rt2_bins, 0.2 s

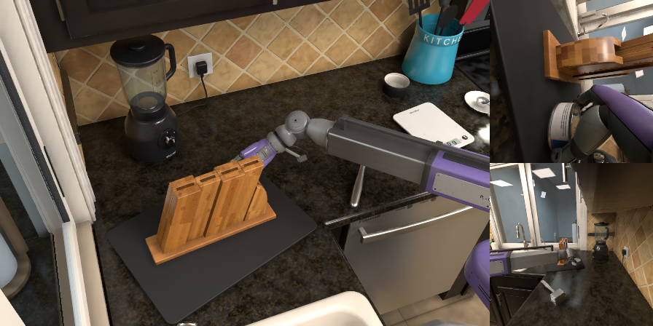R 618 621 40, 44 49 -75, -63 76 13, 80, tips 15 -2 122, 22 92 122, 4 92 123, -12 87 119, -28 87 105. Camera -325 940 1116, 66 -23 -72, -34 -94 0

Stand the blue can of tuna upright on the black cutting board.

0 129 128 124 128 128 128 79 128 128 128 128 128 128 128 128 128 128 128 128 128 128 128
